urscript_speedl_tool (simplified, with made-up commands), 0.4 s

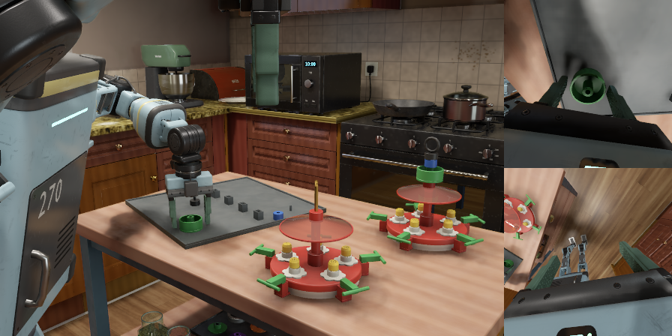R 12 49 530, 0 100 0, 2 0 -100, 110. L -163 443 1184, 0 100 0, 96 0 27, 73. Base. Camera 473, 0 25 97, 100 2 0

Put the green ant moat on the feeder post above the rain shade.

right: speedl(in_tool([0.000, 0.000, 0.000, 0.00, 0.00, 0.00]), a=5)
right: rq_move(0)
left: speedl(in_tool([0.000, 0.000, 0.000, 0.00, 0.00, 0.00]), a=5)
left: rq_move(129)
set_base([0.000, 0.000, 0.000])
